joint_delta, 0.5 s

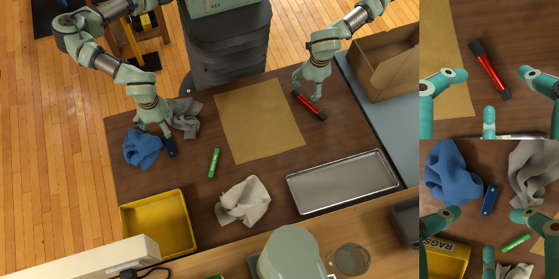R joints 119 56 -115 101 138 -104 -6, 480 -342 958, 0 0 -100, 17 99 0, 69, tips 0 -49 147, 34 19 147, -34 19 147. L joints 102 41 -100 110 130 -103 33, 467 188 906, 0 0 -100, -40 92 0, 70, tips 0 50 147, 35 -20 147, -35 -20 147. Torso joints 280. Base. Camera 1037 -252 1953, -42 5 -91, 27 96 -7

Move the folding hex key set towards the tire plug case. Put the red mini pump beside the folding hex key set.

R357485542484374591356470t500519498i483491496m517491496 L450485500470447525483481t500487500i496503500m504503500 B500500500
